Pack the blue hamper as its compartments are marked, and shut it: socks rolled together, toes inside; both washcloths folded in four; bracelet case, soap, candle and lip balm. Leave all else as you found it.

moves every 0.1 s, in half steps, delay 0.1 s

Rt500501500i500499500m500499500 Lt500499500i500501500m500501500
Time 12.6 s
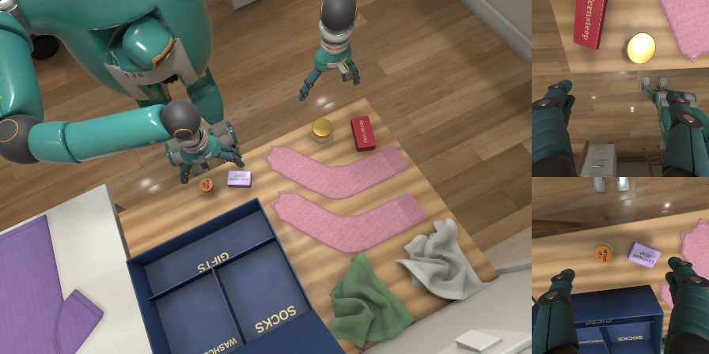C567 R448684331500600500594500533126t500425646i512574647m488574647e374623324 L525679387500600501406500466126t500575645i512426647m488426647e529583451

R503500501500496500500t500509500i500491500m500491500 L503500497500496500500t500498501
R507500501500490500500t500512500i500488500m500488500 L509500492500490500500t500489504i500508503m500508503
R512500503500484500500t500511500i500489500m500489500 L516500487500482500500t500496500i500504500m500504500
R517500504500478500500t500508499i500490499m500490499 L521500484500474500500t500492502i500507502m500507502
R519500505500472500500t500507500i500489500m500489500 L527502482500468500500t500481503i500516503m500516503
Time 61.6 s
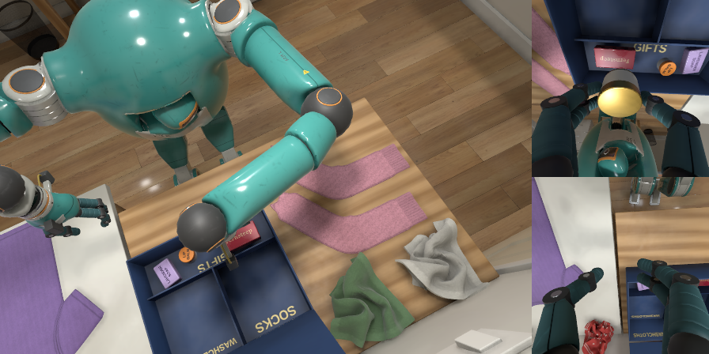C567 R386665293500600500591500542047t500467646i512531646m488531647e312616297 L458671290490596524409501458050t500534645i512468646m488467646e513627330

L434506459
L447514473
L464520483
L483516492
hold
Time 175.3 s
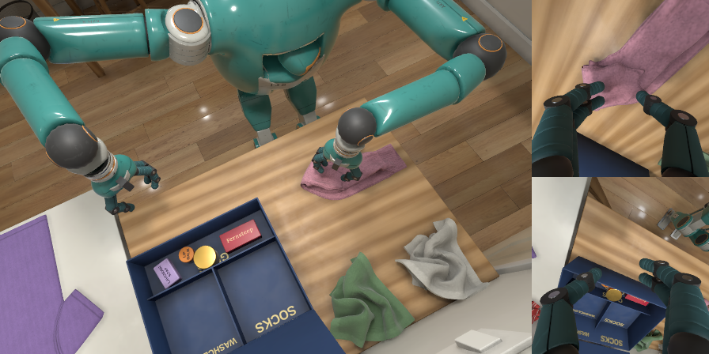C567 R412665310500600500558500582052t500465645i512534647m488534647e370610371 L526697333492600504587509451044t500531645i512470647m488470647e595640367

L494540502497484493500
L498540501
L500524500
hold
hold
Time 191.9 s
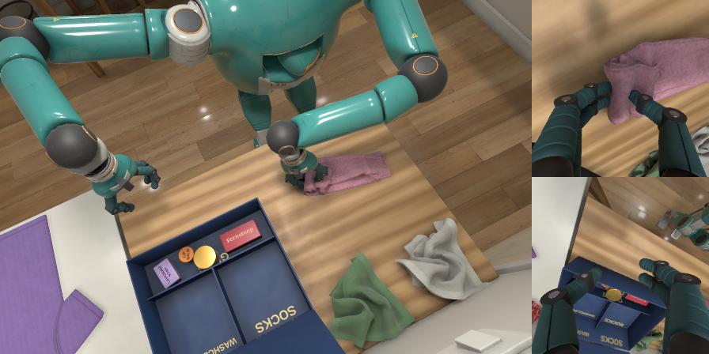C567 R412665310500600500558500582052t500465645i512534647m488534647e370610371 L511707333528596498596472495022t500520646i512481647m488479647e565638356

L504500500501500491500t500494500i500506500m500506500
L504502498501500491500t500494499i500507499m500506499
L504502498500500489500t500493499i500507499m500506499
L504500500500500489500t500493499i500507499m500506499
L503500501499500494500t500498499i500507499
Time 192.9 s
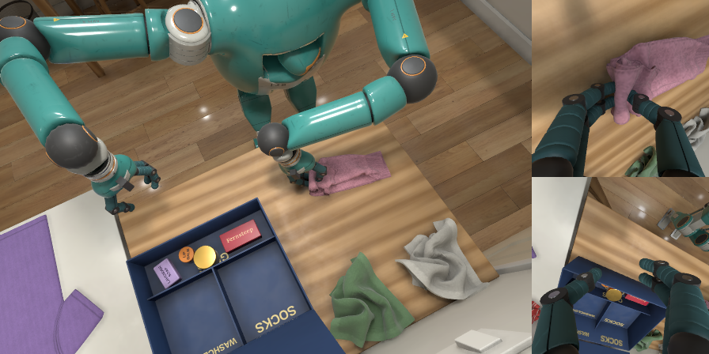C567 R412665310500600500558500582052t500465645i512534647m488534647e370610371 L513707333539592498592461495009t500515647i512488648m488489648e560637355

Lm500508499
Lm500508499
Lt500495498i500504499m500505498
Lt500491497i500507498m500507497
Lt500489496i500508497m500508496
L502494499501500506500
L502488499499500513500
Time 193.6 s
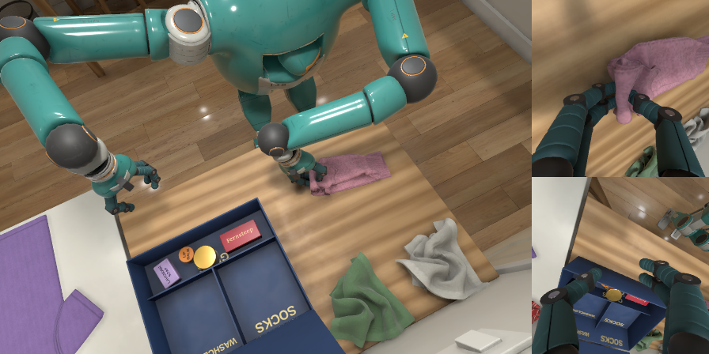C567 R412665310500600500558500582052t500465645i512534647m488534647e370610371 L513707333538592498592461495008t500516647i512490647m488493648e560637355

L504482500501498523500
L507478501502498530500
L509476501501496532500e568494516
L509478501502496534500
L512480502502496534500
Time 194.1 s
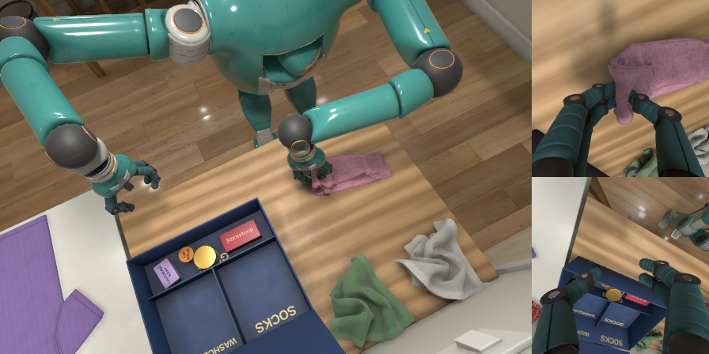C567 R412665310500600500558500582052t500465645i512534647m488534647e370610371 L513702333517599499598483497007t500515647i512490647m488492648e573636358

L513484501500496535500
L515486500500496535500
L516488502501496532500
L518492501501496532500
L518496501500496535500
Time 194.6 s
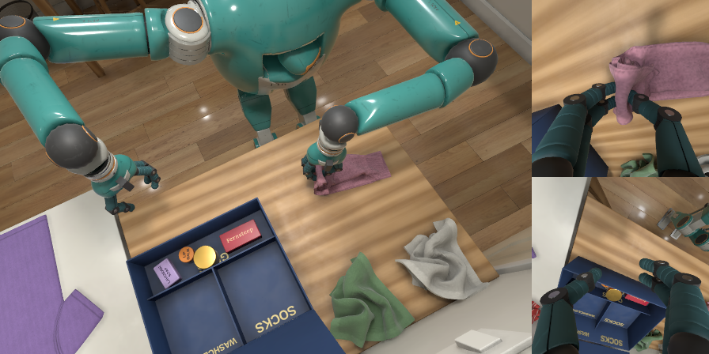C567 R412665310500600500558500582052t500465645i512534647m488534647e370610371 L516698333485599499599515501007t500515646i512490647m488492648e592640366

L523498503500496535500
L526500504499496533500
L528500503499496533500
L529500503499496533500
L529504503498496531500
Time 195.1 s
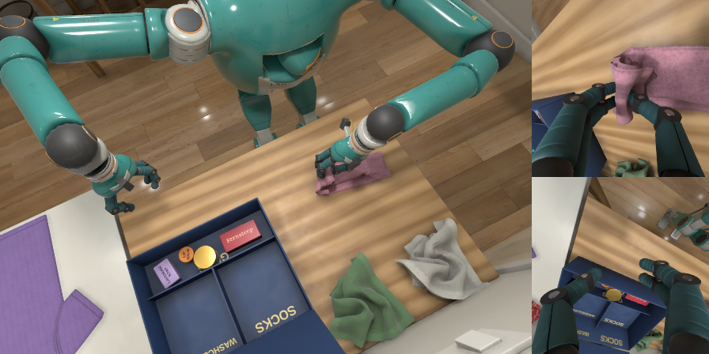C567 R412665310500600500558500582052t500465645i512534647m488534647e370610371 L522697334454589497589546505007t500514646i512490647m488492648e609649379

L529508503498498531500
L528512503497498528500
L525516502497496523500
L523518503498496520500
L521520504500498520500
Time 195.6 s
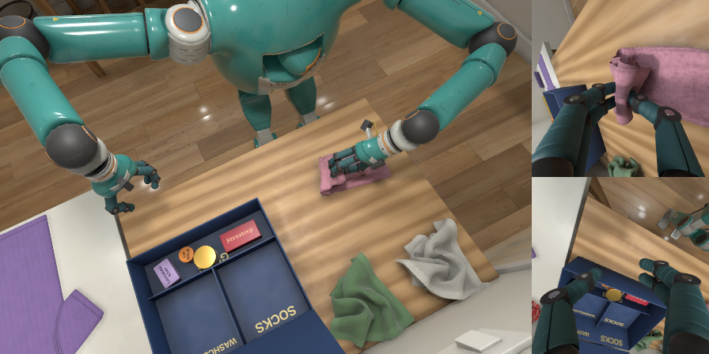C567 R412665310500600500558500582052t500465645i512534647m488534647e370610371 L529699334432573494573568506006t500514646i512490647m488492648e618658394

L516516502500498515500
L512512502498498512500
hold
hold
hold
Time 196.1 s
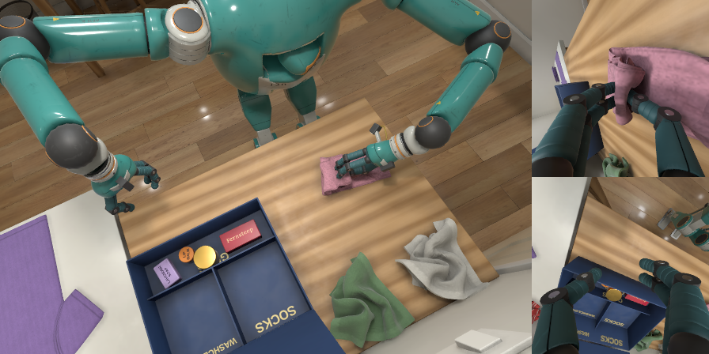C567 R412665310500600500558500582052t500465645i512534647m488534647e370610371 L533702335424564492564577506006t500514646i512489647m488492648e621663401

L500500500
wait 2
L503504501500498496500t500492497i500506497m500507496
L504506500501496493500t500497498i500501498m500501497
L503504501t500502499i500496499m500494498
L503502501501500497500t500504500i500494500m500492499
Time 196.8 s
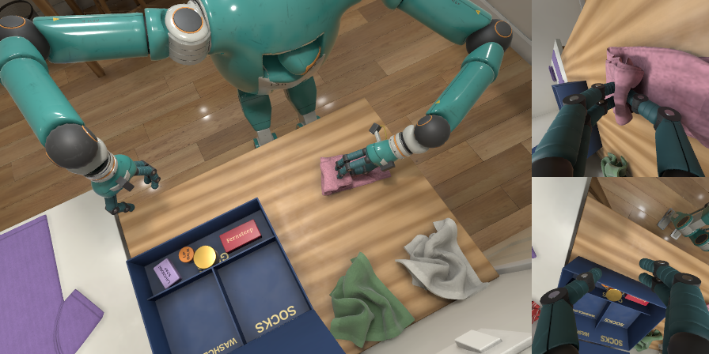C567 R412665310500600500558500582052t500465645i512534647m488534647e370610371 L533703335426566491566575508007t500514646i512489647m488491648e621662400

L501500502501500491500t500504500i500495500m500493499
L500498500501500487500t500503500i500496500m500494499
L500498500502500490500t500502500i500499500m500498500
Lt500501500m500501500
Lt500499500m500501500
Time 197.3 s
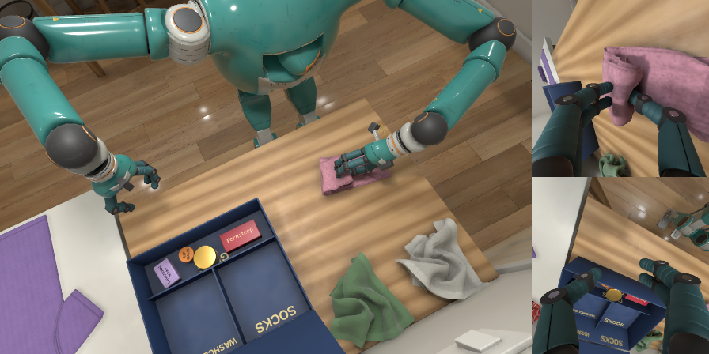C567 R412665310500600500558500582052t500465645i512534647m488534647e370610371 L533703335431572491571570509020t500519645i512482647m488482646e621660399

Lt500499500
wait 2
L504500500
L512500502
L519498503
L523496503
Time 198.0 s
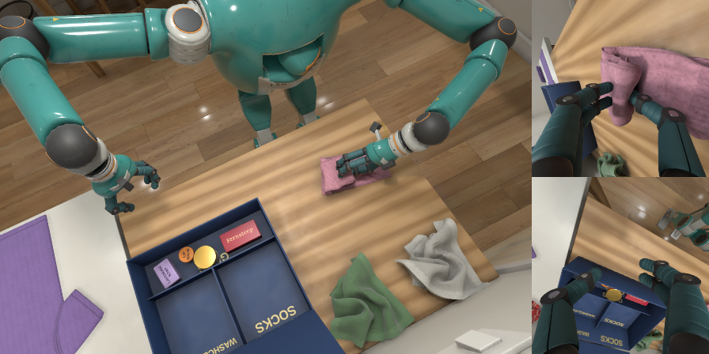C567 R412665310500600500558500582052t500465645i512534647m488534647e370610371 L535703335431572492571570509019t500518645i512482647m488483646e621659399

L524496505500500496500
L524494505501498491500
L519488505502498488500
L516482502502498484500
L509478501502496480500
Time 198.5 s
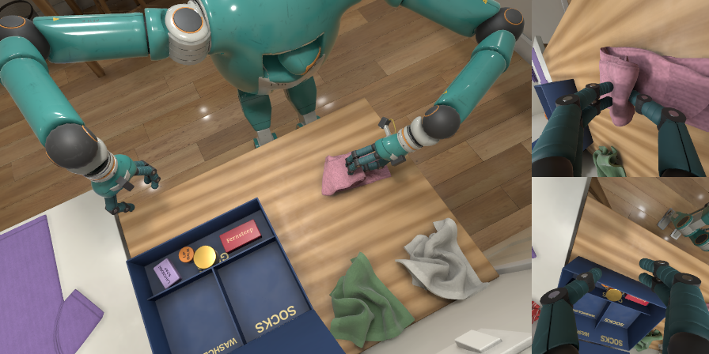C567 R412665310500600500558500582052t500465645i512534647m488534647e370610371 L541701337436577491576564510019t500518646i512482647m488483646e623656402

L503474501504496474500
L498472501504496474500
L496474500504496479500
L496480500504498483500
L497484499502498488500
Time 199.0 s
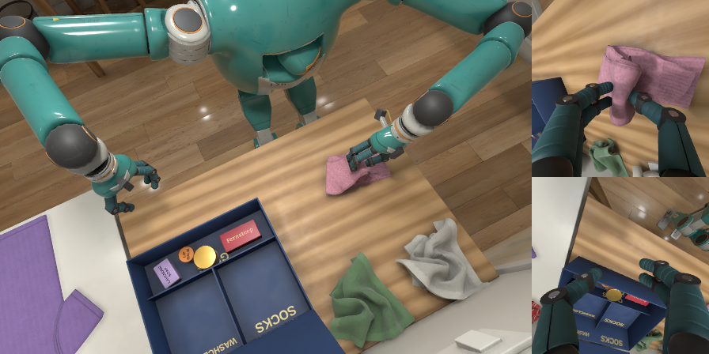C567 R412665310500600500558500582052t500465645i512534647m488534647e370610371 L542694337454589492587546515019t500518646i512482647m488483646e622647395

L500492500501500493500
hold
L500500500500500500500
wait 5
Lt500495500i500506500m500504500
hold
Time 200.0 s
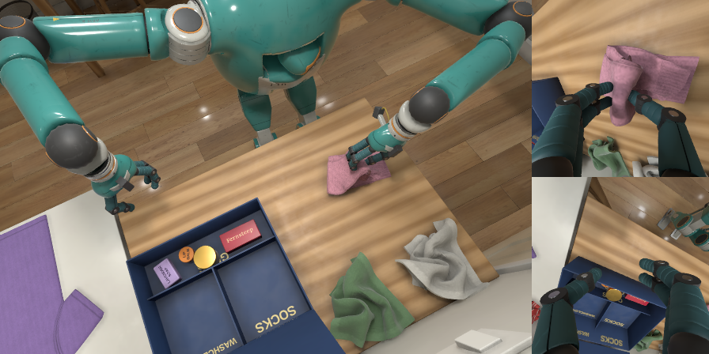C567 R412665310500600500558500582052t500465645i512534647m488534647e370610371 L542693337458591492589542515019t500518646i512483647m488483646e620644393

Lt500495500i500506499m500504500
Lt500494500i500507499m500505500
Lm500505500
Lt500494500i500506500m500505500
Lt500498499i500507499m500506499
Li500508499m500507499
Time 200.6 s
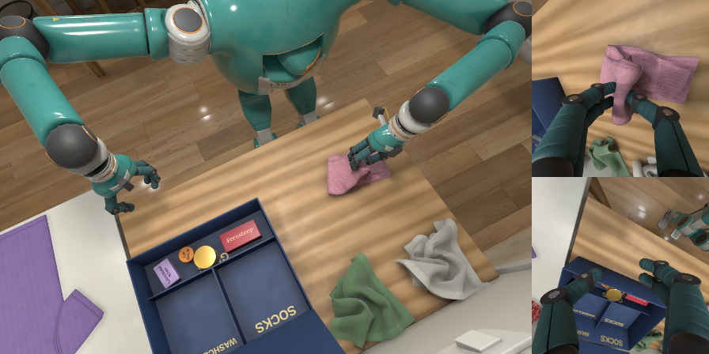C567 R412665310500600500558500582052t500465645i512534647m488534647e370610371 L542693337458591492589542515008t500513647i512488648m488487648e620644393

Li500509498m500507499
Li500509498m500507499
Li500509498m500507499
Li500504498m500508499
Lm500508499
Lt500493498i500506498m500505498
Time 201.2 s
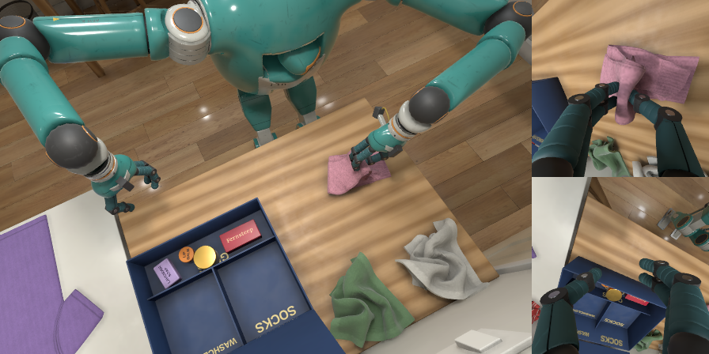C567 R412665310500600500558500582052t500465645i512534647m488534647e370610371 L542693337458591492589542515008t500517647i512492649m488492648e620644393

Lt500490496i500510496m500506496
Lt500488496i500511496m500508496
Lt500488495m500508496
hold
L497500499
L491498499
L489496500
hold
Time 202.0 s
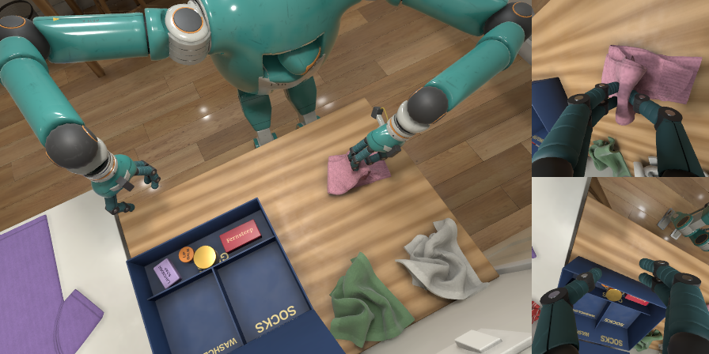C567 R412665310500600500558500582052t500465645i512534647m488534647e370610371 L541692337458591492589542515007t500516647i512493648m488493648e620644392

hold
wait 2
L493496499500504500500
L482492499500510500500
L472490497500516500500
L464490498500520500500
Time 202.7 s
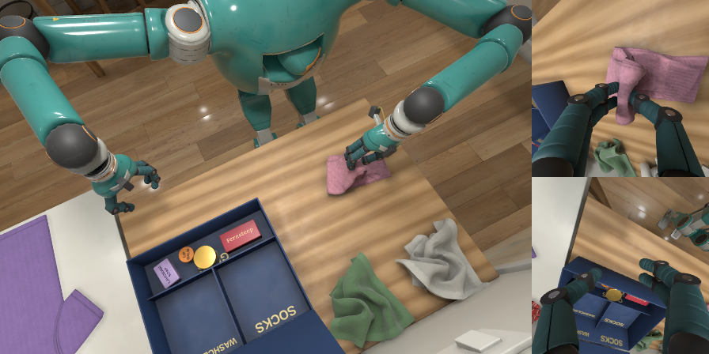C567 R412665310500600500558500582052t500465645i512534647m488534647e370610371 L538691336458591494590542511007t500516647i512493648m488493648e619644390

L461490500500520500500e474494465
L461490500500520500500
L461492500500520500500
L460496502500520500500
L460498504500520500500
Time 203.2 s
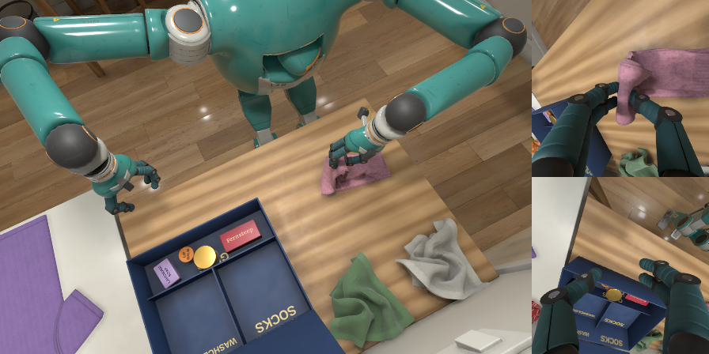C567 R412665310500600500558500582052t500465645i512534647m488534647e370610371 L527689336458591503590542494006t500516647i512493648m488493648e612644381

L461498506500520500500
L462500508500518500500
L460504508499514503500
L463510510500512504500
L465516511502510504500
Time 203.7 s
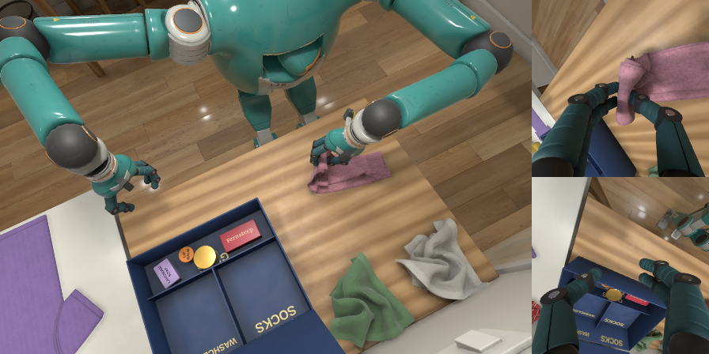C567 R412665310500600500558500582052t500465645i512534647m488534647e370610371 L517689339458590509587544479006t500516647i512493648m488493648e604645374

L472522510502510506500
L476526510501510508500
L487532506503506518500
L498534501507502527500
L507534497509500531500
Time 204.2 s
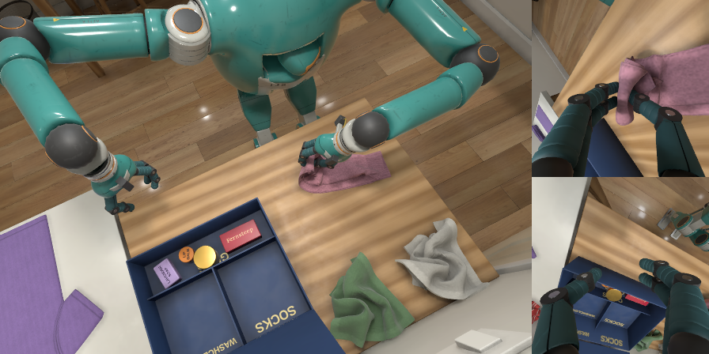C567 R412665310500600500558500582052t500465645i512534647m488534647e370610371 L510696341449584516580553474006t500516647i512493648m488493648e601652373

L511530495510498533500t500489496
L521524493510498528500
L531520491508496523500
L529514492504496515500
L521508493503498512500
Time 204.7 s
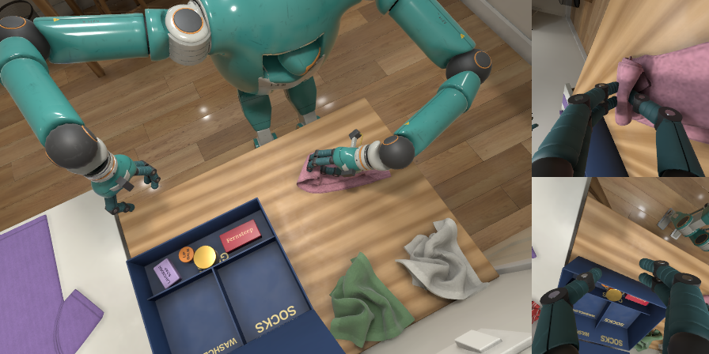C567 R412665310500600500558500582052t500465645i512534647m488534647e370610371 L515702339429567521564574481006t500516647i512492649m488493648e606665382

L511504495
L504502498
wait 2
Lt500492497i500507497m500505498
L502502499t500502498i500494498m500493499
Lt500514499i500480498m500479499
Lt500518499i500478498m500477499
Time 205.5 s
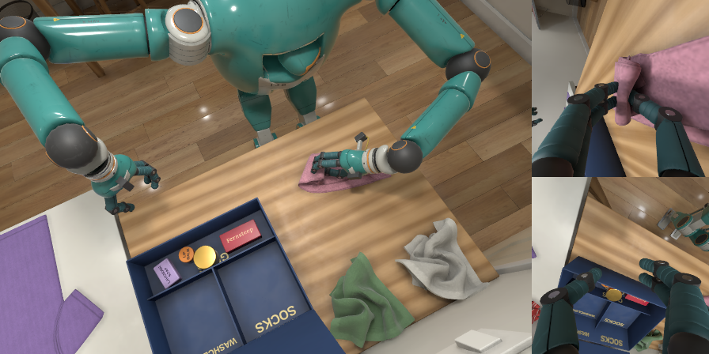C567 R412665310500600500558500582052t500465645i512534647m488534647e370610371 L517703338426564521562577482008t500516646i512491648m488491648e607667384

L504500498498500490500t500517500i500477499m500479499
L506500498494500481500t500510500i500488500m500489500
L506500499493500473500t500508500i500495500
L504502500491500469500t500507500m500499500
L506502498490500467500t500508501
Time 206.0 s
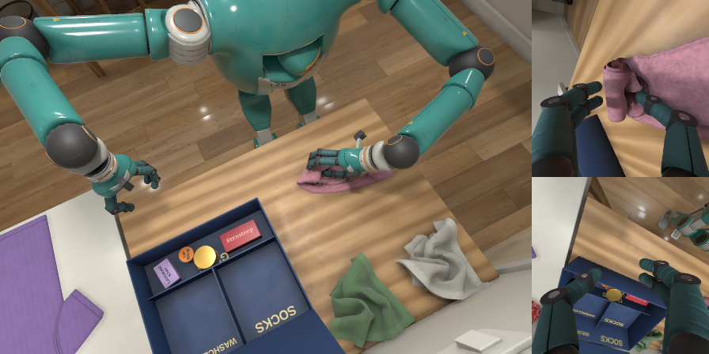C567 R412665310500600500558500582052t500465645i512534647m488534647e370610371 L518703338435574518571568479047t500531645i512467647m488467647e607663382

L506500498492500466500
L504500498491500469500
L506500499492500471500t500505501
L506500499493500475500
L506500498494500481500t500498500i500502500m500502500
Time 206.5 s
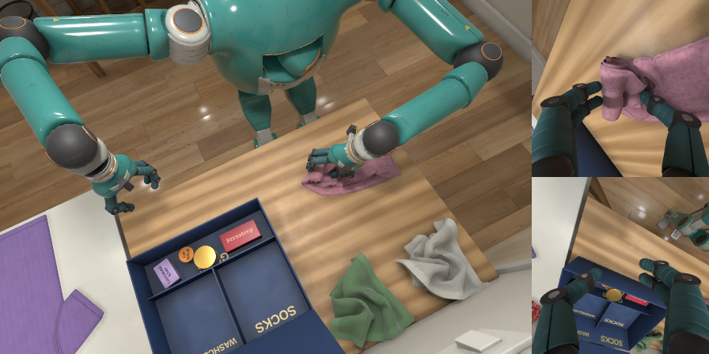C567 R412665310500600500558500582052t500465645i512534647m488534647e370610371 L521704337460591511587541475053t500537646i512467647m488467647e604653375

L506500498496500485500t500492499i500505499m500505499
L506500498496500486500t500491498
L506500498497500488500t500492499i500505499m500505499
L508502499497500488500
L508502499496500491500t500499500
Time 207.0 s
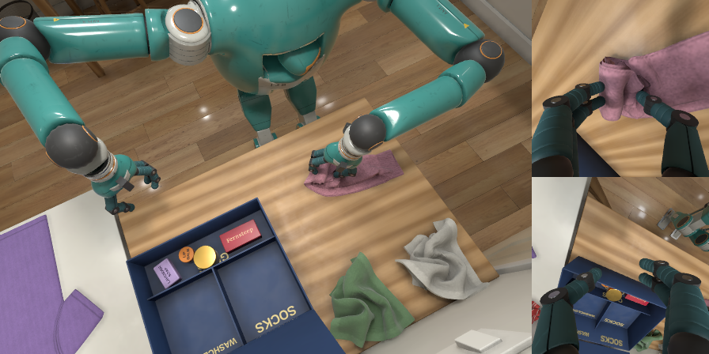C567 R412665310500600500558500582052t500465645i512534647m488534647e370610371 L523704337474596507593526473042t500530644i512471646m488472646e601648372

L506502498498500494500t500506501i500495501m500495501
Lm500494501
hold
hold
hold
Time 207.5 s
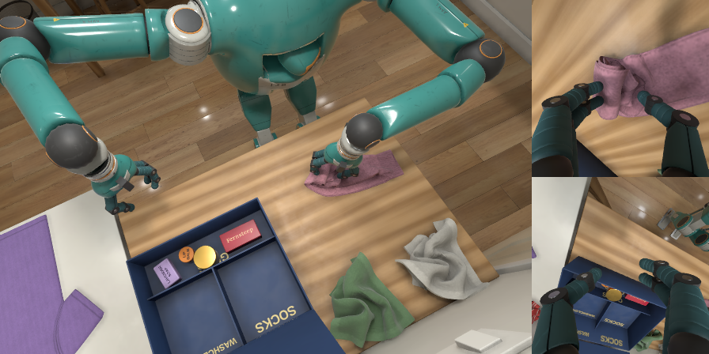C567 R412665310500600500558500582052t500465645i512534647m488534647e370610371 L524704336479598505594522473049t500534645i512468647m488467647e600647371

hold
L501494502498500496500t500495500i500505500m500505500
L501486502498502490500
L498480501496504485500t500495500i500505500m500505500
L494478501494506481500t500499500i500501500m500501500
L490482502492508475500t500495499i500504499m500504499
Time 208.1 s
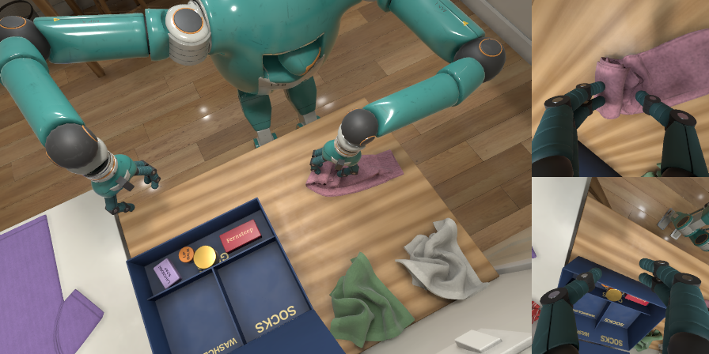C567 R412665310500600500558500582052t500465645i512534647m488534647e370610371 L524702337486599504595515471041t500530645i512472647m488471647e598644370

L486488504490510472500t500498500i500501500m500501500
L478492505488512472500t500495499i500504499m500504499
L473494507489512474500t500499500i500501500m500501500
L469496509492510475500t500501500
L469498509492508477500i500499501
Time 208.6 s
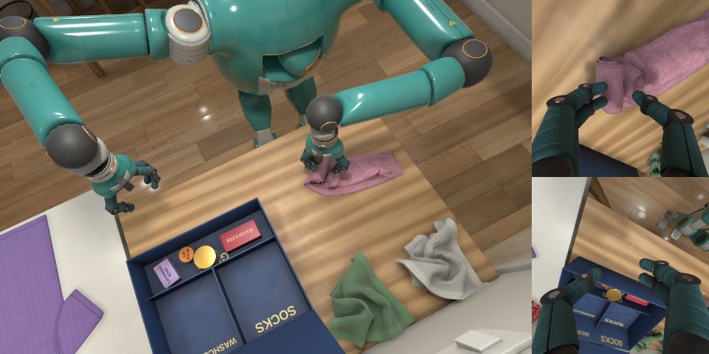C567 R412665310500600500558500582052t500465645i512534647m488534647e370610371 L520699337510599494592488462034t500525645i512475646m488475646e586637362

L475498507493508483500
L481498506495506489500
L490500502
hold
hold
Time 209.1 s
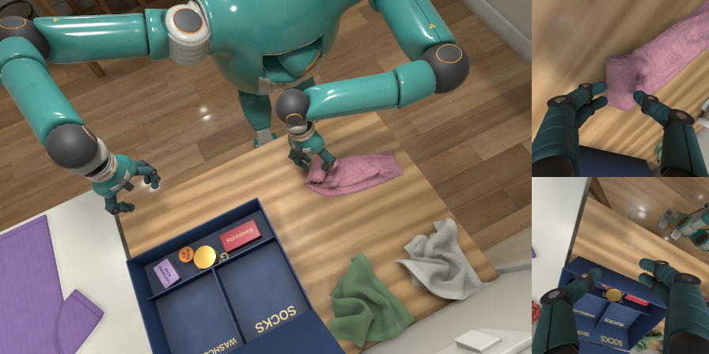C567 R412665310500600500558500582052t500465645i512534647m488534647e370610371 L514698339523597488587474457036t500527645i512474647m488474646e574634358

hold
L500508500t500499500i500502499
L500518500499500498500t500496499i500505499m500503500
L500526500t500499500i500501499m500500501
L498530501499500498500t500497500i500503500m500503500
L498528501498500496500t500500501i500500501m500501500
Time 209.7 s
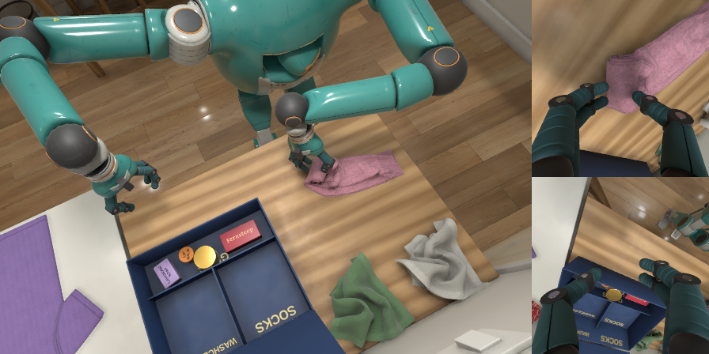C567 R412665310500600500558500582052t500465645i512534647m488534647e370610371 L514701339524596488586473458032t500525645i512476646m488476646e573636358

L498520501t500497500i500503500m500503499
L500510500t500500501i500499500m500501500
Lm500500501
Li500499500
Lt500501500m500499500
hold
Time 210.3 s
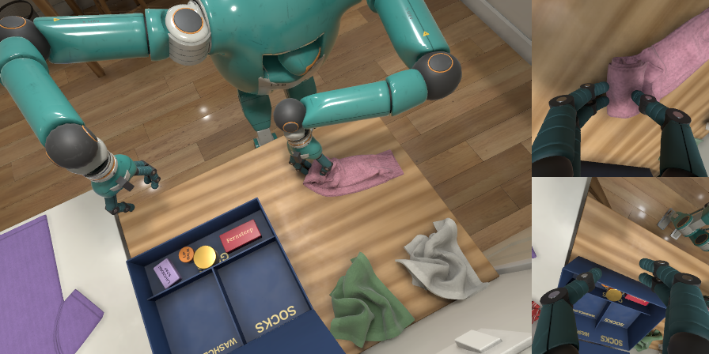C567 R412665310500600500558500582052t500465645i512534647m488534647e370610371 L514706339526596487586471458031t500525646i512476646m488476647e572638357

hold
L500502500
L500504500
hold
L500504500
hold
L501504502
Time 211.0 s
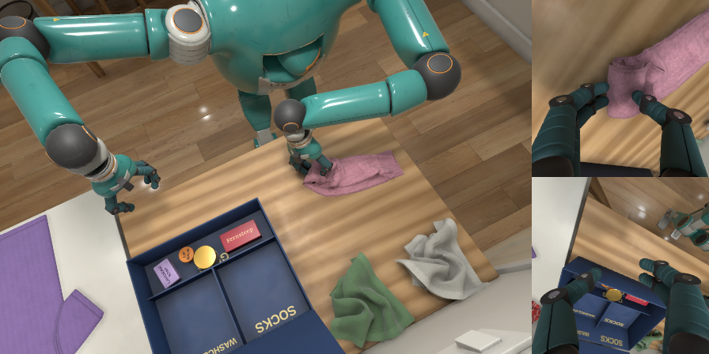C567 R412665310500600500558500582052t500465645i512534647m488534647e370610371 L514707339526596487586471458031t500525646i512476646m488476646e572639357

hold
hold
hold
L502500499499500498500t500495500i500504500m500505500
L504500498498500494500
L503500497497500493500t500495500i500504500
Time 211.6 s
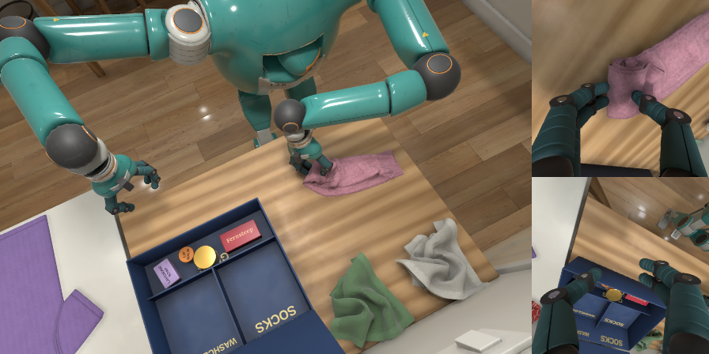C567 R412665310500600500558500582052t500465645i512534647m488534647e370610371 L515707339527595487586470458028t500523646i512478646m488478646e572639357

L501502497495500493500t500495500i500504500m500505500
L504502498495500493500t500495500i500504500m500505500
L504500498497500493500t500495500i500504500
L502500499496500491500t500494500i500504500m500505500
L502502499495500489500t500494500i500505500m500505500
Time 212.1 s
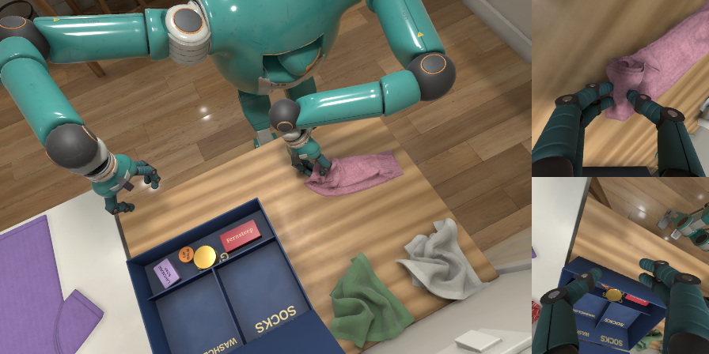C567 R412665310500600500558500582052t500465645i512534647m488534647e370610371 L516707338533593483583462459016t500517646i512483646m488484647e569638357

L504502498494500487500t500494500i500505500m500505500e479490496
L504502498493500488500t500493499i500505500m500506500
Lt500493499i500505500m500506500
Lt500497499i500506500m500507500
Li500507500m500508499
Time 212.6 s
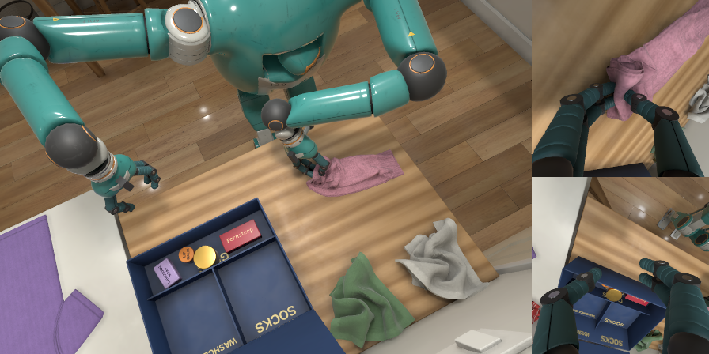C567 R412665310500600500558500582052t500465645i512534647m488534647e370610371 L516707338541589479579453461008t500512647i512487647m488488648e564636356

Li500507499m500509499
Li500508498m500509498
Li500508498m500509498
Li500508499m500504498
Lt500493498i500503499m500505498
Lt500489496i500506497m500508497
Lt500487495i500507496m500510496
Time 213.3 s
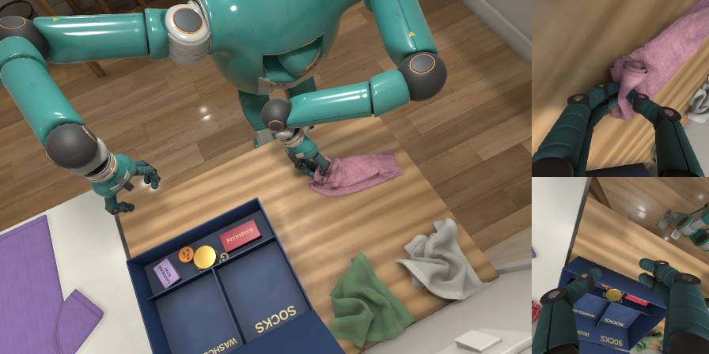C567 R412665310500600500558500582052t500465645i512534647m488534647e370610371 L516707338541589479580454461006t500516647i512492648m488493648e564636356

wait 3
L502498499504498505500
L502494499507498512500
L504490498508498518500
L504486498510498524500
L505484496512498528500
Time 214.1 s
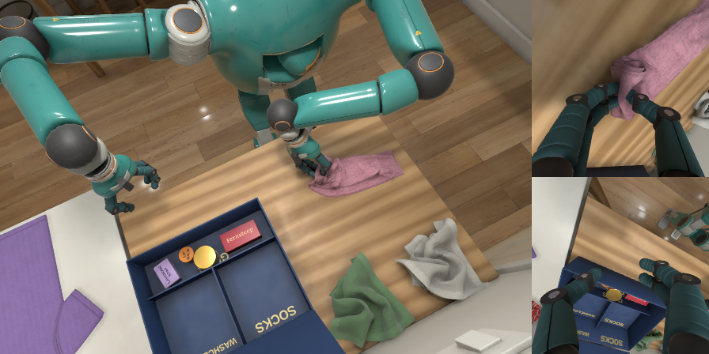C567 R412665310500600500558500582052t500465645i512534647m488534647e370610371 L516706338534592483584462460005t500515647i512492647m488494648e569636357

L506486498514496527500
L506488498514496527500
L507488497512496528500
L507488497509494527500
L509490496509492527500
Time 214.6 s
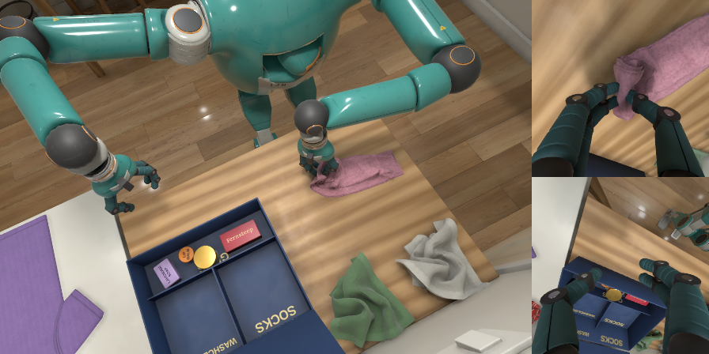C567 R412665310500600500558500582052t500465645i512534647m488534647e370610371 L517702338510599495591489460005t500515647i512492647m488493648e583638361

L511490495509490527500
L514490496509490527500
L514492496509492527500
L514492496509492527500
L515494496509492527500
